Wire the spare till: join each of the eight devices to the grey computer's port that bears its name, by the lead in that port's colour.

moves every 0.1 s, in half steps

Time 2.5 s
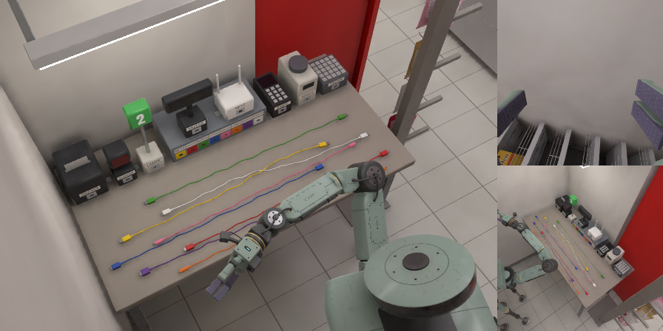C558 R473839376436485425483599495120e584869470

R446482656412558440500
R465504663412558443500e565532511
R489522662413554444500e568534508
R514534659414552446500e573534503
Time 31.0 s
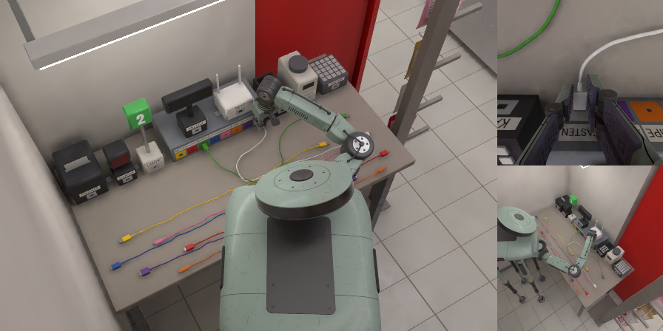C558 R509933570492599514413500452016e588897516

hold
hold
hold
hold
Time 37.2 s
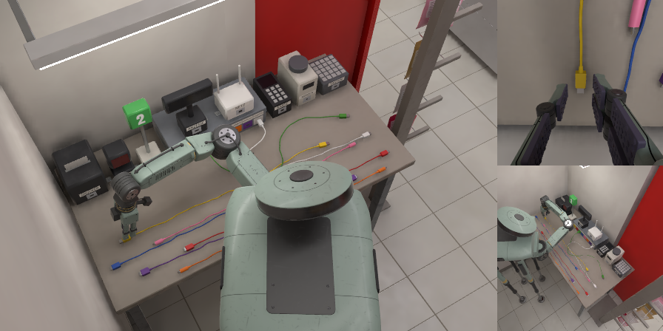C558 R393927458483598491548500412030e476884515

hold
hold
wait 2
R500514500500500500496
R501528499
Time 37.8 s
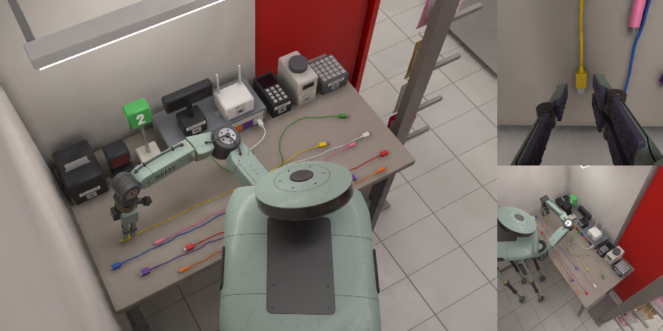C558 R393928458483598491548500412030e476884515

R501540499
R503542500e502518509
R503540500e504512507
R501530501500500500473
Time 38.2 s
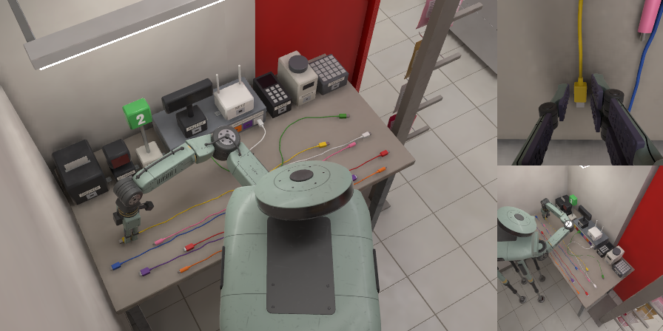C558 R393936458483598491548500412026e476887516

R499516499
hold
hold
hold
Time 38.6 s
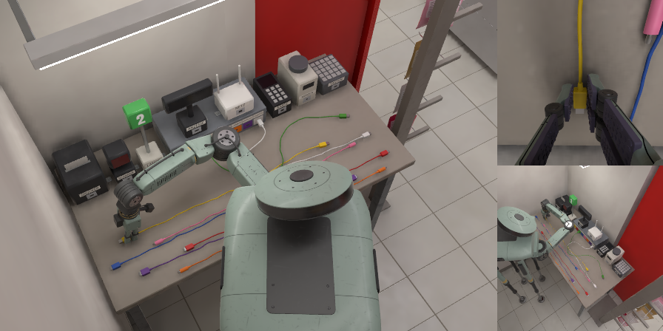C558 R393938458483598491548500412016e476888516

hold
R500496500
R500480500
R499458501500502500500
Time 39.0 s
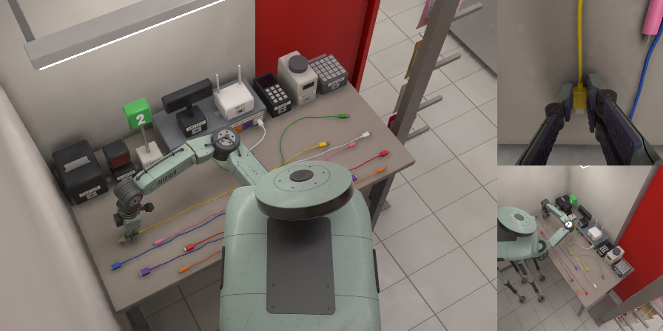C558 R393937458483598491548500412015e476888516

R504440510500510500500
R506436521500520500500
R509454533500530500500e524466505
R511476539500536500500e528472510
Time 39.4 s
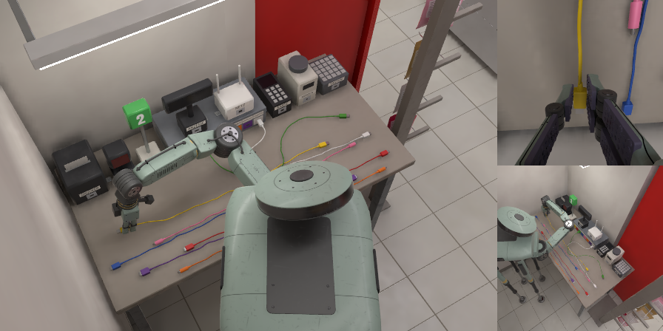C558 R394926462482598493536500407015e478882516

R514488542500538500500e529482514
R514490542500538500500e528484512
R511490541500536500500e525482509
R513490540500536500500e524484508
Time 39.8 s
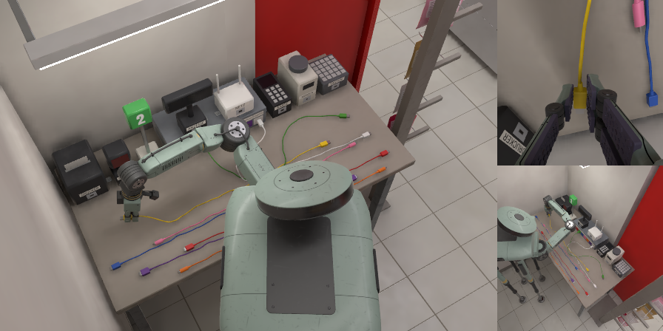C558 R397923470481598498510500401015e484878519

R514490542501538499500e518500511
R515490543501538499500e515512513
R517490545500538500500e519508515
R522492545500536500500e529496514
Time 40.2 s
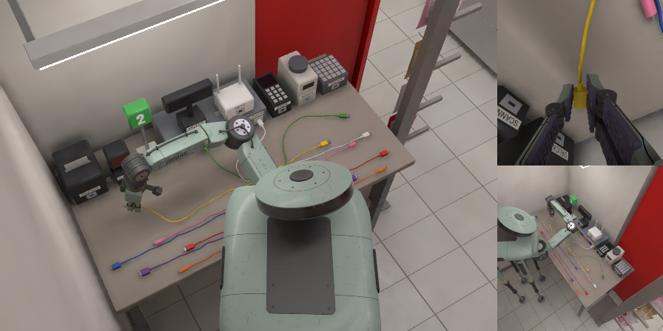C558 R400921479481598503483500401015e488879521

R531494548500538500500e539490516
R538498550500536500500e543492517
R549500556500538500500e554490520
R559504560500538500500e564492522
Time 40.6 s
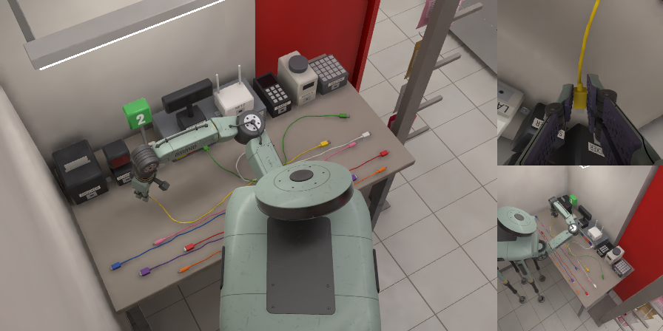C558 R408920490482598508457500410015e498877525

R571508562500536497500e576494523
R580512565500536497500e584498523
R587514567499534499500e591502522
R588516566500532500500e596506518
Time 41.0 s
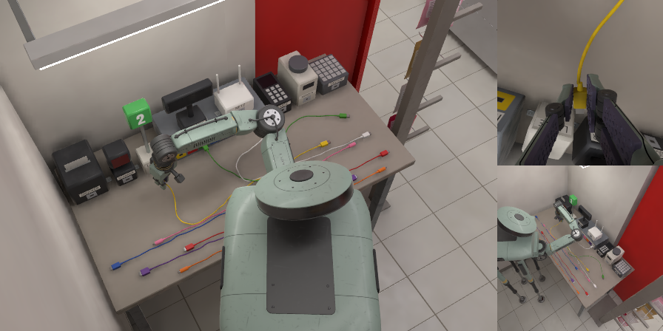C558 R424923503485598512435500424015e515876530

R585518566500532500500e593508512
R581520567501532499500e586510508
R560524567500530497500e565510505
R536530565500530497500e541510503
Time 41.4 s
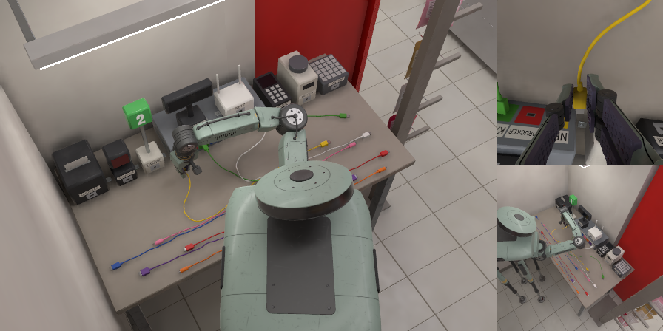C558 R440927517488598515420500440015e533879532

R508532555499526499500
R494528544500520500500
R492516524
R497506508503504500500
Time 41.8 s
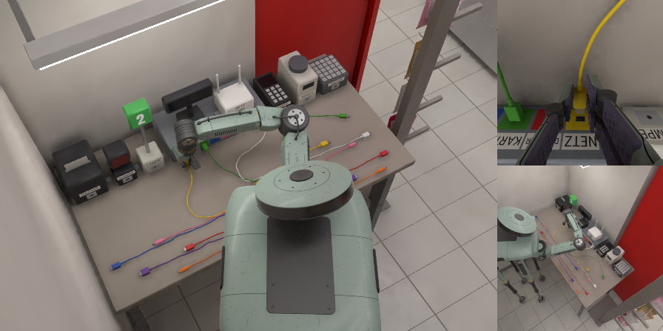C558 R440932526491598516412500452015e534881533

hold
hold
hold
hold
R493498510
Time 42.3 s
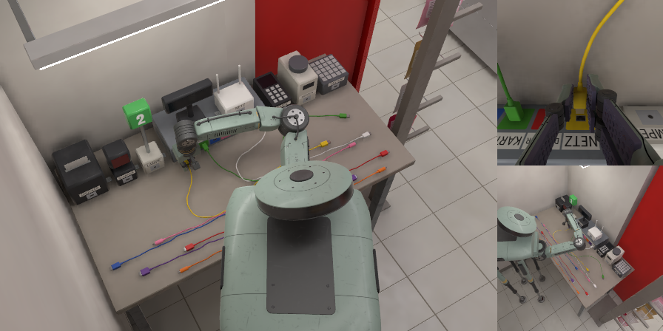C558 R440932526491598517412500452015e534881533

R485498519
R485500525499498501500
R486500526
R486500526
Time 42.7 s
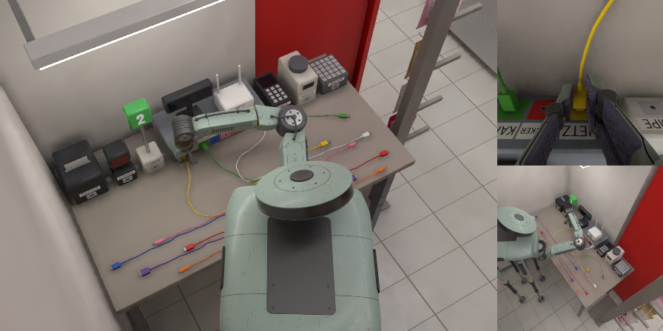C558 R437932531491598515413500451015e532882533

R486500526
R486502524
R491502517
R495502507
